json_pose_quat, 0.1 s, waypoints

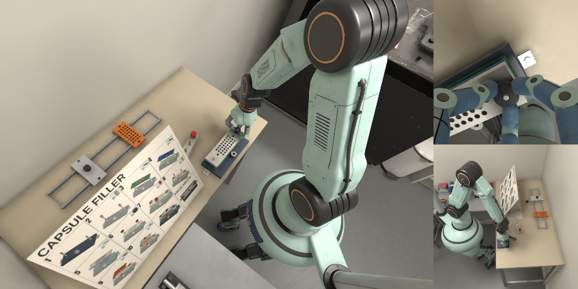R 75 -341 75, 0 0 -100, -96 28 0, 19, tips 0 -18 146, 18 5 146, -11 12 145. Base. Camera 335 93 812, -19 -45 -87, -98 17 13
{"arm": {"position": [0.075, -0.341, 0.075], "rotation": [0.000, -0.602, 0.799, -0.002], "gripper": 0.019, "thumb": [0.000, -0.018, 0.146], "index": [0.018, 0.005, 0.146], "middle": [-0.011, 0.012, 0.145]}, "base": [0.000, 0.000, 0.000]}

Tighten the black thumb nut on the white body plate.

{"arm": {"position": [0.075, -0.341, 0.076], "rotation": [0.000, -0.619, 0.785, -0.001], "gripper": 0.017, "thumb": [0.001, 0.007, 0.132], "index": [-0.017, -0.002, 0.124], "middle": [0.006, -0.018, 0.124]}, "base": [-0.001, 0.000, 0.000]}
